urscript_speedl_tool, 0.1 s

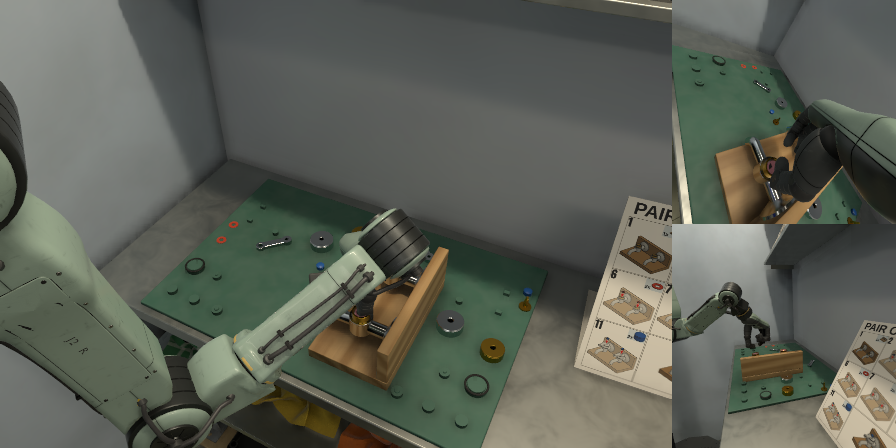R 16 717 627, 0 100 0, -16 0 99, 10, tips 23 35 129, 23 77 131, 7 52 89, -13 48 80. Base. Camera 841, -2 66 75, 100 3 0

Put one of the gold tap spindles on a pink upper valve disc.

speedl(in_tool([0.014, 0.161, -0.001, 0.00, 0.00, 0.00]), a=5)
rq_move(231)
set_thumb([0.000, 0.000, 0.000])
set_index([0.000, 0.000, 0.000])
set_middle([0.000, 0.000, 0.000])
set_ring([0.000, 0.000, 0.000])
set_base([0.000, 0.000, 0.00])
